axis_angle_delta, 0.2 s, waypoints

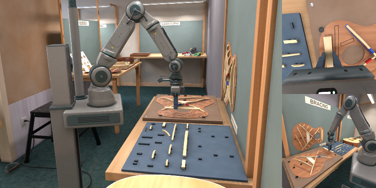R 462 -64 72, 0 1 -100, 29 96 1, 23. Base. Camera 134 -1399 482, 10 97 -24, 99 -11 -3

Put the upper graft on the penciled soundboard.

position: 0.1 0.5 -0.5; rotation: -0.20 0.15 -0.97 0.9; gripper: 1.8
base: 0.0 0.0 0.0
